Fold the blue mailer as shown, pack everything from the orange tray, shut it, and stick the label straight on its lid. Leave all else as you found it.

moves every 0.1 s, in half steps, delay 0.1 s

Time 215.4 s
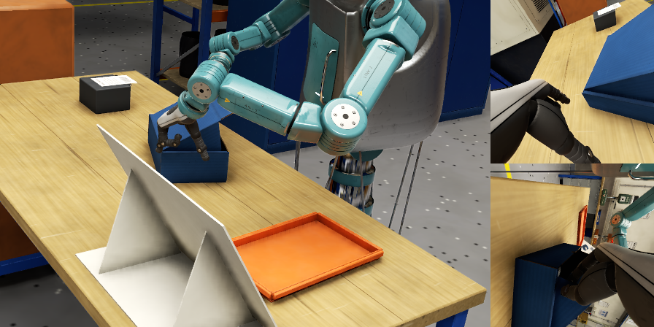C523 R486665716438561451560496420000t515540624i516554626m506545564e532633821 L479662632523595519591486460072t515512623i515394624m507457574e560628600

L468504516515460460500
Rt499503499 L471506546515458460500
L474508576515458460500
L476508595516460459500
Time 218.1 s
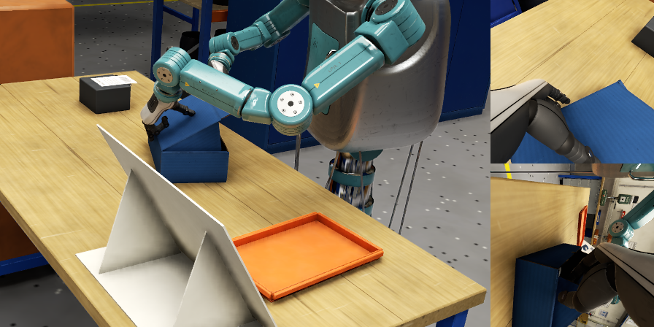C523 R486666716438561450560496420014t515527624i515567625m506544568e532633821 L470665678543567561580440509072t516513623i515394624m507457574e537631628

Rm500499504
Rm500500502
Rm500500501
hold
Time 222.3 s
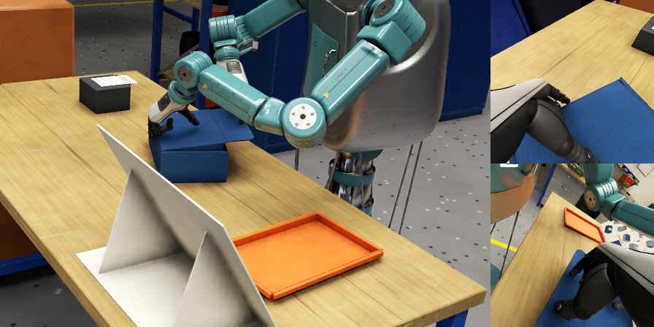C523 R512664697511599501524498403031t515515624i515579625m506543574e508634788 L472668679524581553593464513072t515512623i515394624m507457574e546637623

R504538502500500496500 L508510502492502525500
R504538502502500496500 L507510503494500522500
R504540502t501500500 L504506502497500516500
R504546502499500502500 L502504501497500510500m500500501
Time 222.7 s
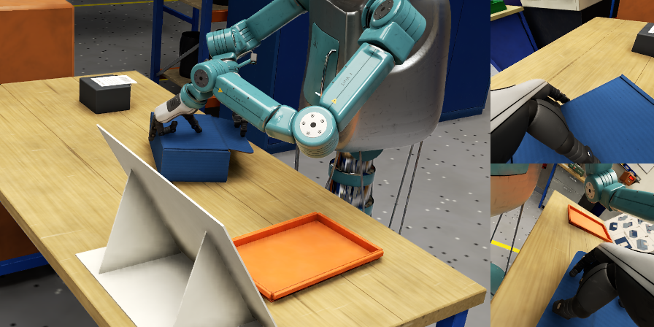C523 R513670697513599502524499403032t515514625i515579625m506543574e510635788 L473670679512586549597479514072t515512623i515394624m507457574e551639621

R505550503498500504500 L500504500499500502500
R505546503498500504500 L498502499503500495500
R500526500498500504500 L496498498504500487500
R494502499497500505500t498500500 L494492499505500480500
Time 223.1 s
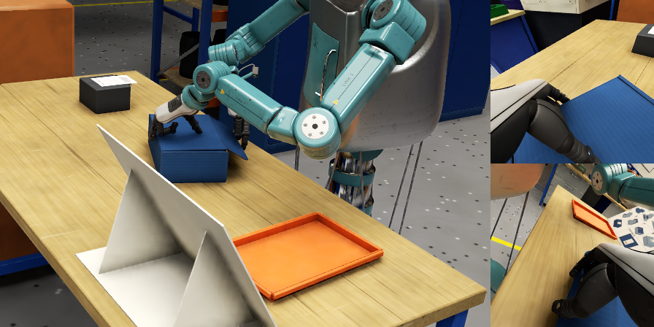C523 R514679698511599501524499403032t517514625i515579625m506543574e513638789 L473670679512586550597479514072t516512623i515394624m507457575e552640620

R492484498497500505500t497500499 L492488498509498471500
R490476497498500504500 L490488497512498466500
R485472495497500505500 L492488498513498464500i501502501
R480472495498500508500t496500500i499501500 L492488498513498464500i501504502
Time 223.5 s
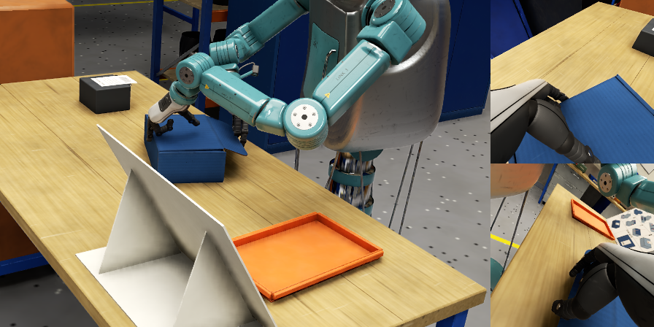C523 R513676697508600500524498403032t517514624i516579625m506543574e512638790 L471667678528578556590459513074t515512623i515391622m507457575e546636623

R477472493497500510500 L494490499513498464500i501506502
R471474491497500512500t495501500 L496492500514498467500i500509504
R467476491497502512500t494501500i498501500 L497494501513498473500i499513505
R462478491496502513500 L501496503511498477500i499517507
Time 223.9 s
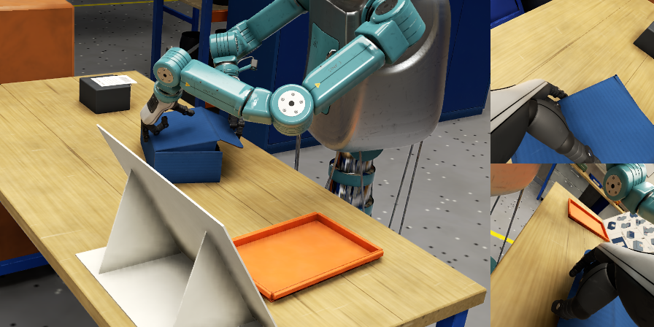C523 R508671696501600499524499403032t517514624i516579625m506543574e510635789 L469664678543563564577437510077t515512623i517384619m507457575e536629628

R461480490496500513500t494501500 L503500504507500481500i499520507
R461482490496500513500t495501500 L503500504506500487500i499518506
R461484490496500513500t495501500i499501500 L503498504502500496500
R462486491497500512500i500501500 L505500503498500504500
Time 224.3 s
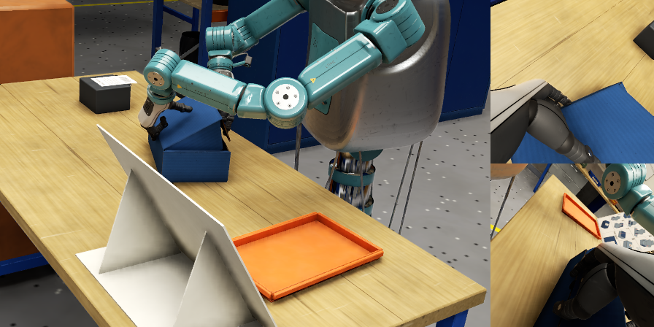C523 R501668695493600496524498403033t514514625i514579625m506543574e508634788 L469664678548557567571430508069t515512623i515400625m507457575e534628630

R469490491497500512500t497502499i501500500 L509502504495504511500i500505502
R477492493497500510500 L513506506492506516500i500507502
R484494497497500510500 L514508509490506522500
R490492497498502508500t493504499m500501500 L515512510489506523500
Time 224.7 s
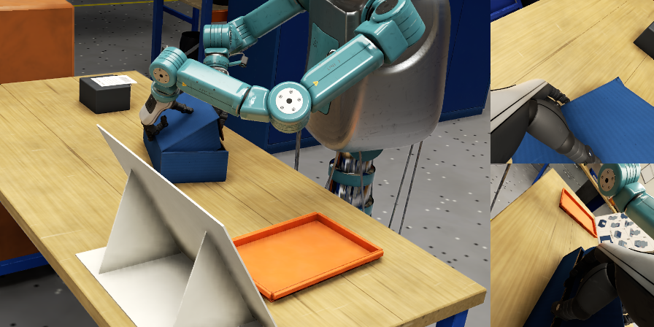C523 R497667694486599495525498403034t517512624i515579625m506543574e507633788 L469664677543565563578438510072t517512623i514394623m507457575e536629628

R495488497497502507500 L515514510490506526500
R499488497497500507500t492505499 L515516510489504528500t497500500i502509503
R505490498497500505500t499502500 L514518507489502528500t495498500
R511488501 L516522508488502530500t493496501i501501501
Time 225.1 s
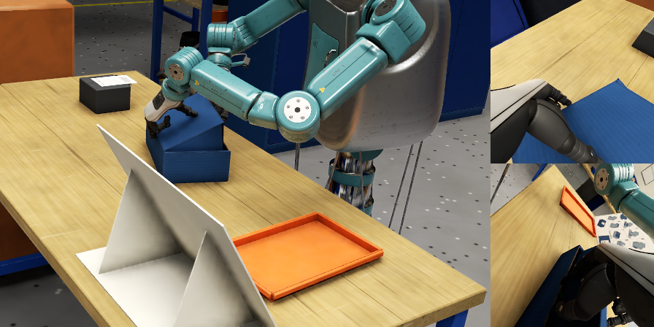C523 R497666694482598494525499403031t511515624i515579625m506544574e507633788 L470665678532576557588454512072t520516622i515402626m507457575e541633625

R519486502t502500501 L517526506489502532500t492494502i500495499
R522486504499502497500 L515526505489502532500t491493502i500493498
R530486506503500490500t501499500 L510520503491500533500t492494501i499493498
R532484507503500484500t502499500 L506514501492500530500
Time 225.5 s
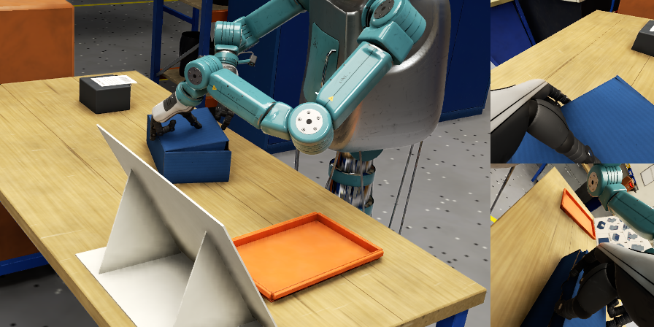C523 R502664695482598494524498403031t513516625i515579625m506544574e508633789 L472669679517584551595473514071t515513623i516397625m507457575e549638622

R526486506503500484500 L504512500495500524500
R518490504503500488500t501499500 L503510499496502518500
R510494503 L503508499t498498501
L503508499498500504500t498497501
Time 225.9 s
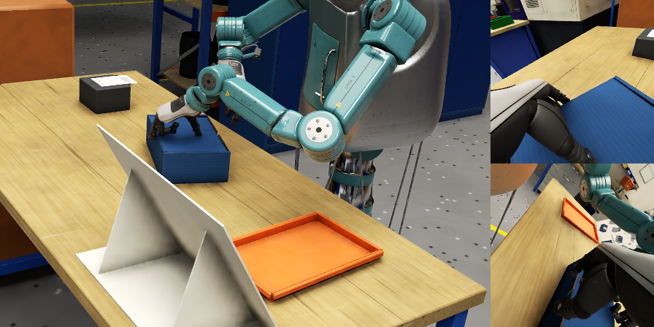C523 R507662696491600496524499403032t515515624i515579625m506544574e508633789 L472671679504588548598488514071t513512623i515395624m507457575e555642620

Lt498497501
Lt498497501i500499500
hold
R498496499t500502500i500498500 L500502500t500493501i500507501
R495486497t501511499i501490499m500499498 L496490498t501488501i500511501
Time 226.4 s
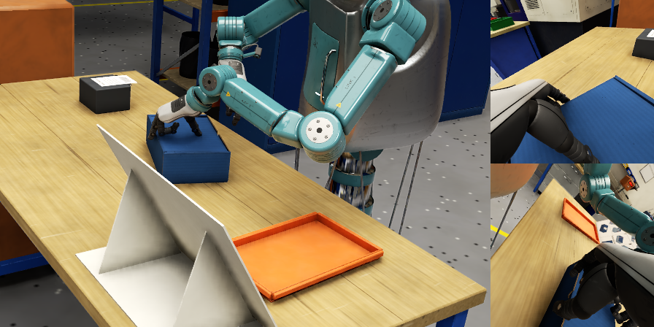C523 R507661696492600497524499403032t515514624i515579625m506544574e508633789 L473671679504588548598488514071t514512623i515395624m507457575e555642620

R482476500501504498500t500503500i500497500m500499500 L496478494497506505500t501486501i500514501e494488484
R463468509504508497500t500499500i500501500 L503466484495516511500i500500501
R439468520511518496500m500500501 L519466474491528514500
R416472531516526494500 L537472465487538518500t500496499
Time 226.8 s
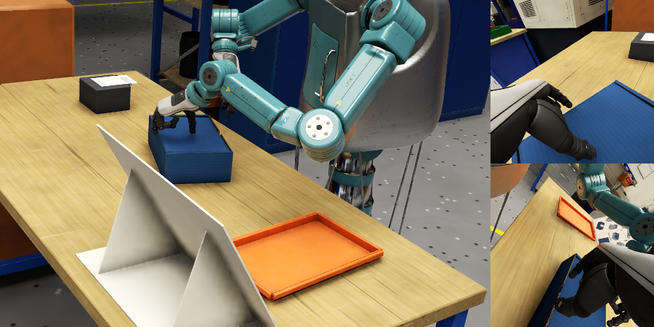C523 R500655698493600500518501402027t515518624i515576625m506543574e504629788 L474665676504590544600494504052t515496625i515401626m507457575e555638615

R402478537519532494500 L546476460485546522500t500491500i500499500
R396480541519534494500 L550478457485550522500t500489500i500498500
R407482535516530494500 L550478457483550521500t500491499
R429486528513524495500 L550478457483550521500t500491500
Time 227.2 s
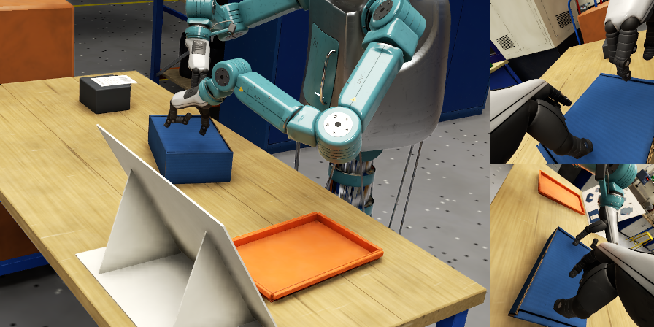C523 R482652705499599512498512401028t515517624i515577625m506543574e500623788 L482661668503594534596506474044t515487625i515400626m507457575e561634605

R456490517508514497500 L549478459485550522500t500491500i500498499
L550478457485550522500t500492500
R496500503 L550478457483550521500t500492500
L550478457483550521500t500493500
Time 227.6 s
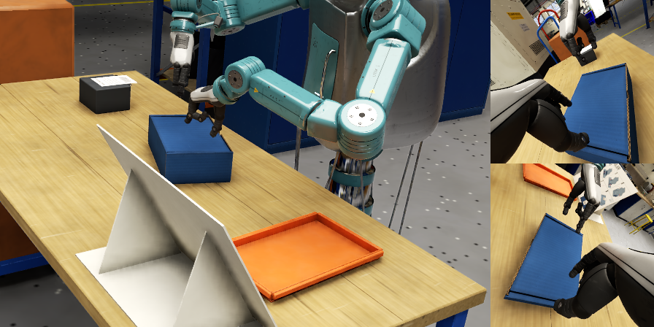C523 R474650709502599517490517402028t515517624i515577625m506543574e498619788 L494656658497598521576516438032t515476624i515402626m507457575e572623592

L544482464487546518500t500499499i500503501m500500499
L535486470489536514500t501487496i501518502m500500497
L522492482494522508500t500499500i500499499m500499500
L509496491496510503500t500502501i500499498m500500501
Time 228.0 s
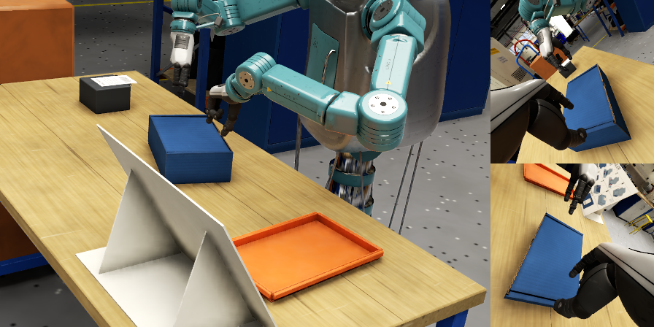C523 R474650709502599517490517402028t515517624i515577625m506543574e498620788 L501653652490598515557518420018t516468623i515413628m507457573e577618587

Lt499504502i499500498
Li500507499
Lt500499500i500509499
Li500510500
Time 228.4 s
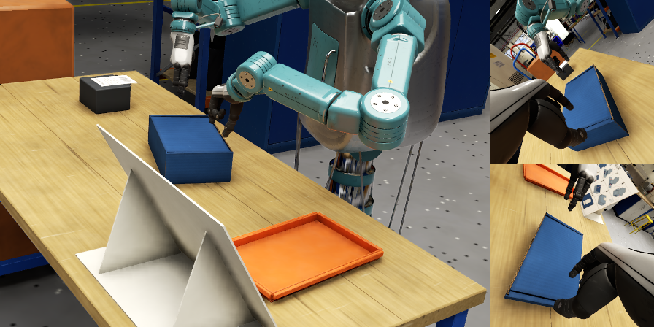C523 R474650709502599517490517402028t515517624i515577625m506543574e498620788 L501653651490599514555517418021t515471625i515414626m507457574e578617587

Li500512500
Li500512500
Li500512500
Lt501493498i501508498m500500499
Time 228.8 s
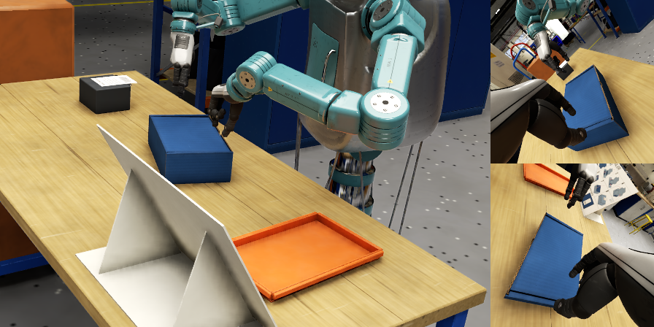C523 R474650709502599517490517402028t515517624i515577625m506543574e498620788 L501653651491599514555517418013t515470624i515428625m507457574e578617587

Lt500502500i500501500m499500500
Lt500503500i500501500 B500499502
Lt500492498i501511498m500500499 B502491511
Lt502478492i503524492m500500497 B505477527
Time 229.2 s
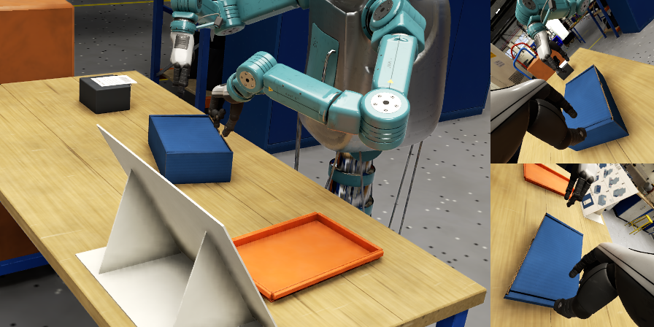C523 R474650708502598517491517402028t515517624i515577625m506543574e496620788 L502653651490598514556517419007t515469623i516436625m506457574e579617588

Lt499502501i499499501m500500501 B508462545
Lt500503501i500497501m500500501 B511452557
R499500502 Lt499512503i498490503m500500502 B512448562
L500502500t500507502 B512449560
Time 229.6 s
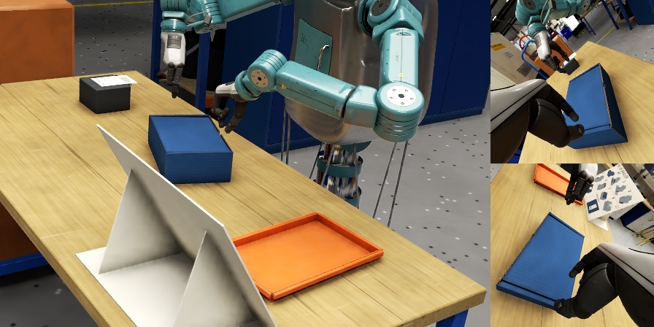C523 R468650708499599517504517402028t515517624i515577625m506543574e483619789 L503652654488598513566517427001t515464623i516441624m506457574e587617599

B510456553
B507467539
B503483522
hold
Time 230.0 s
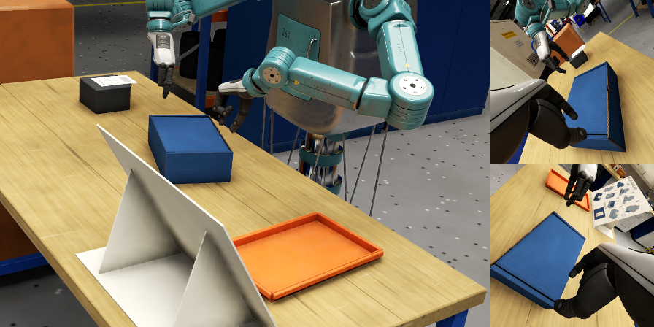C523 R462650706497599517518517403028t515517624i515577625m506543574e463619788 L504653658487599511576517437010t515471625i515436625m506457574e596617617

hold
hold
hold
hold
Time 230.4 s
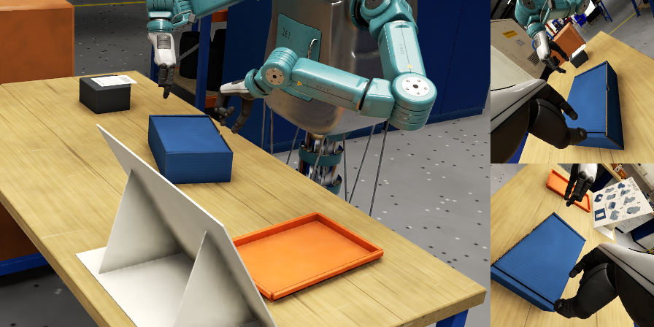C523 R463650705497599517519517403028t515517624i515577625m506543574e462619787 L505653658487599511576517438010t515471625i515436625m506457574e597617618

hold
hold
R494502516500490503500
R487502532500476503500
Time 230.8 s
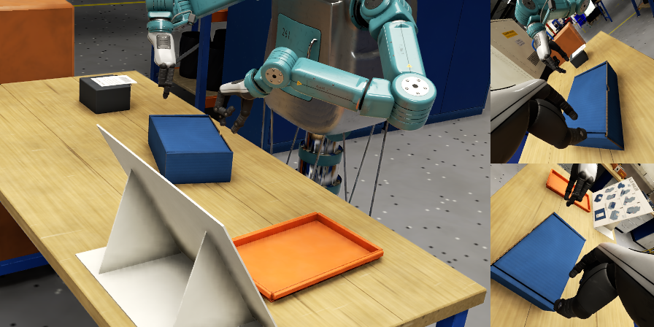C523 R463650705497599517519517403028t515517624i515577625m506543574e462620787 L505653658487599511576517438010t515471625i515436625m506457574e597617618

R478504553500462506500
R472504566500450508500
R468504574502446510500
R469504575502444510500
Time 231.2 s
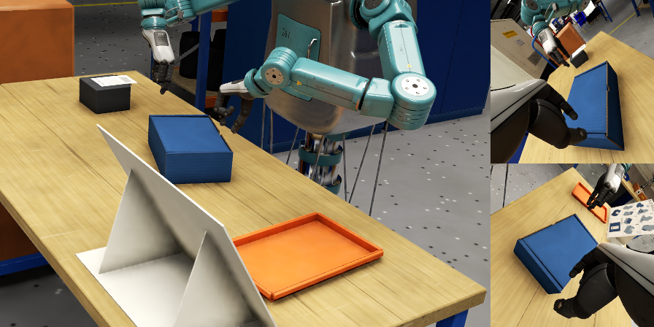C523 R457651717487598514546519413028t515517624i515577625m506543574e462618795 L505653658487599511576517438010t515471625i515436625m506457574e597617618

R468506576502444510500
R468506576502444510500
R469506578502444510500
R469508578502444510500
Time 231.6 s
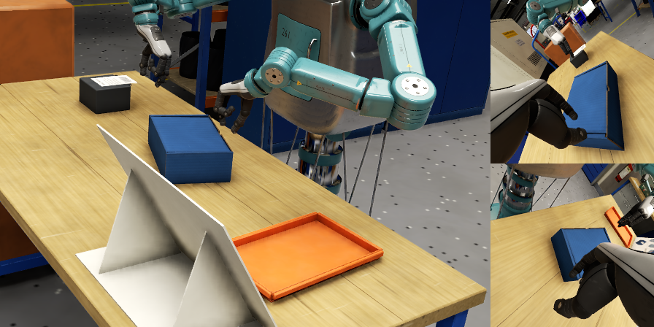C523 R450652732475597508574524437028t515517624i515577625m506543574e462615805 L505653658487599511576517438010t515471625i515436625m506457574e597617618

R469508578502444510500
R469506578502444510500
R469506578502444510500
R471508579502444510500
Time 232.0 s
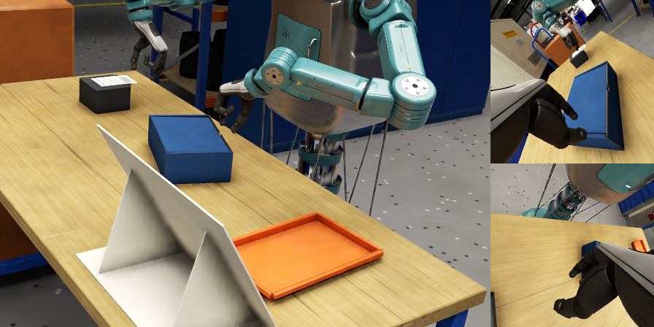C523 R444653748468595497591530471028t515517624i515577625m506543574e463612815 L505653658487599511576517438010t515471625i515436625m506457574e597617618

R471508582502444510500
R471508582502444510500
R471508579502444510500
R471508579502444510500
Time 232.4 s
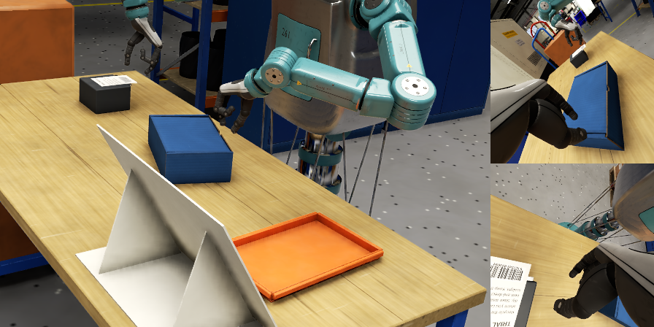C523 R437655765465592483593537509028t515517624i515577625m506543574e466608825 L505653658487599511576517438010t515471625i515436625m506457574e597617618

R472508580502444510500
R472508578502446510500
R476506565500456508500
R482504546500468506500
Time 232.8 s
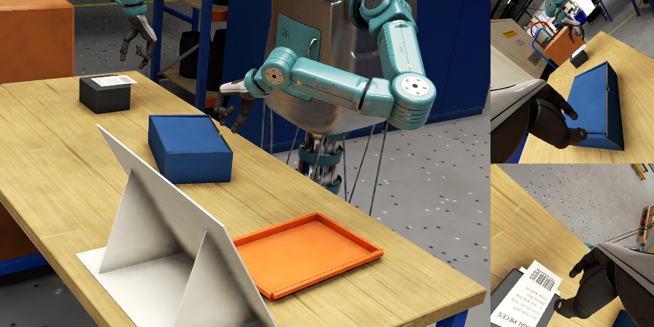C523 R431656782468590470578543546028t515517624i515577625m506543574e472602836 L505653658487599511576517438010t515471625i515436625m506457574e597617618

R491502524500482503500
hold
hold
hold
hold
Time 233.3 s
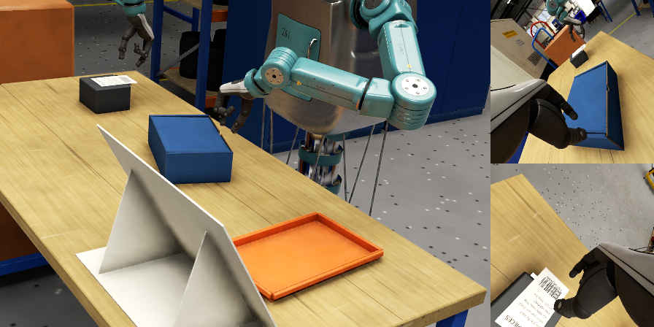C523 R430657785470590467574544552028t515517624i515577625m506543574e473601838 L505653658487599511576517438010t515471625i515436625m506457574e597617618

R500508500500500503500
R500520500499500504500
R500538500495500506500
R499550501493500507500
R499556501495500509500
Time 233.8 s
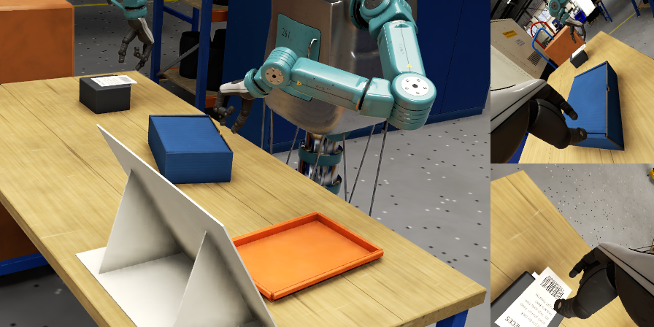C523 R430662785467588465572547551028t515517624i515577625m506543574e474602839 L505653658487599511576517438010t515471625i515436625m506457574e597617618

R499554501495500509500
R496540496496500507500
R490522493
R487510491
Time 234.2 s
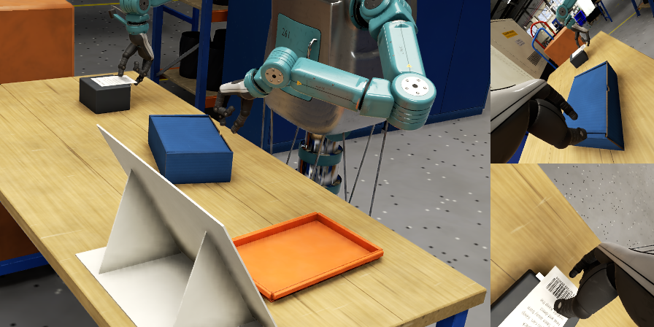C523 R429671784462585463569552549028t515517624i515577625m506543574e475603840 L505653658487599511576517438010t515471625i515436625m506457574e597617618

R490504493
R496502496
R499500499
hold
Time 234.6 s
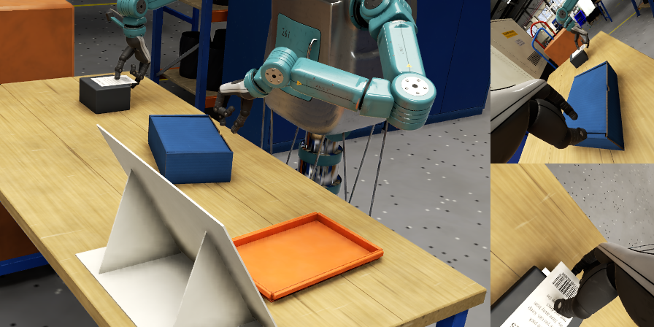C523 R427672783462585463569553549028t515517624i515577625m506543574e474605838 L505653658487599511576517438010t515471625i515436625m506457574e597617618

hold
R501498501t500503500i500498500
R503494503t500506500i500495500
R504488504
R504484504t500504500i500495500
R503482503t500504500i500496500
